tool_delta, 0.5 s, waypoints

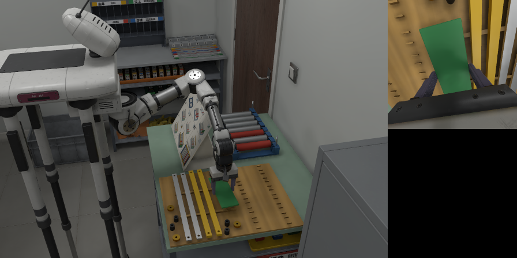R 107 1102 1227, 0 100 0, -97 0 -25, 74. Base. Camera 1169, -1 54 84, 100 2 0

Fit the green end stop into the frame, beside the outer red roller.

R450456420500500458490 B500500500
